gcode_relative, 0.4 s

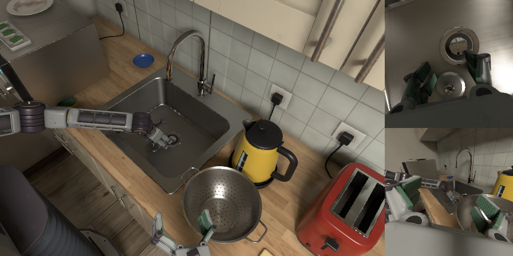R 440 -400 397, 53 84 -7, 78 -52 -36, 112. L 726 32 24, 40 5 -91, 8 -100 -3, 77. Camera 282 -586 1061, 45 42 -79, 69 -73 1

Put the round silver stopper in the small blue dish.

T1 G91 G1 X0.1 Y-1.1 Z-0.2
T2 G91 G1 X-0.5 Y-1.0 Z-0.5 A0.0 B0.0 C0.0 S52.3
